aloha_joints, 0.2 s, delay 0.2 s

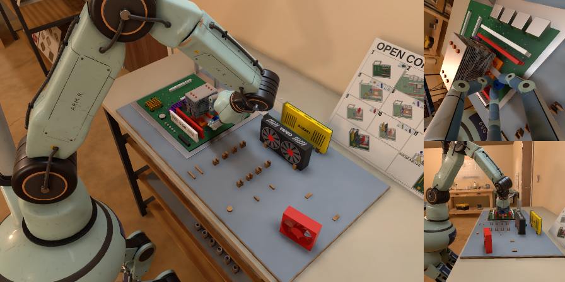R joints 21 22 108 46 68 40, 414 0 80, -1 67 -74, 0 -74 -67, 17, tips 0 -14 147, 16 8 149, -16 9 150. Torso joints 208. Base. Camera -37 -581 726, 42 56 -71, 78 -63 -4
[0.369, 0.378, 1.877, 0.802, 1.194, 0.703, 0.12, 0.000, -0.014, 0.147, 0.016, 0.008, 0.149, -0.016, 0.009, 0.150, 0.208, 0.000, 0.000, 0.000]

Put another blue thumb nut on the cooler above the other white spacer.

[0.368, 0.384, 1.877, 0.810, 1.196, 0.701, 0.01, 0.000, -0.013, 0.147, 0.013, 0.008, 0.148, -0.013, 0.008, 0.149, 0.208, 0.000, 0.000, 0.000]
